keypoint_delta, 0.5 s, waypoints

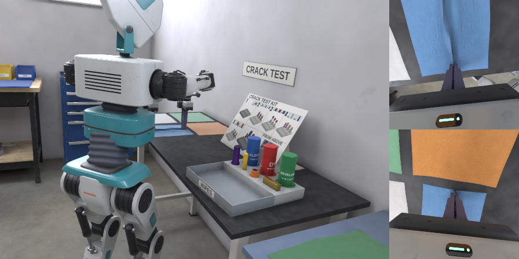R -30 475 1669, 0 100 0, 41 0 -91, 3. L -216 475 1586, 0 100 1, 41 1 -91, 2. Base. Camera 489, 2 28 96, 100 -8 0

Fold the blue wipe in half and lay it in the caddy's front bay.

R501455499502500497498500505 L500454499496500504500501495 B500500500
